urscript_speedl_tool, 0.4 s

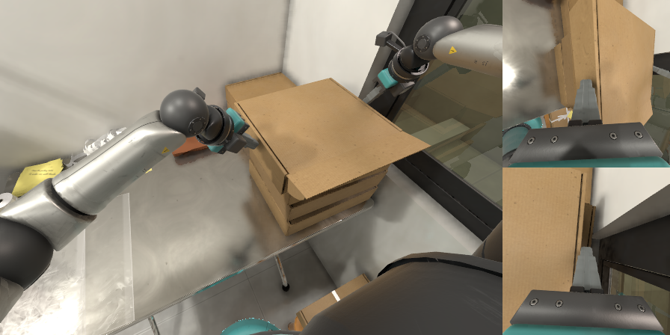R 328 360 543, -5 88 47, 90 -17 41, 0. L 3 370 381, 45 75 49, 69 -64 34, 0. Camera 669, 0 77 64, 100 0 0

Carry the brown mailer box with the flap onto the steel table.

speedl(in_tool([0.009, -0.033, -0.023, 0.15, 0.00, 0.08]), a=5) # right
rq_move(255) # right
speedl(in_tool([0.003, 0.021, -0.011, 0.00, 0.00, 0.00]), a=5) # left
rq_move(255) # left
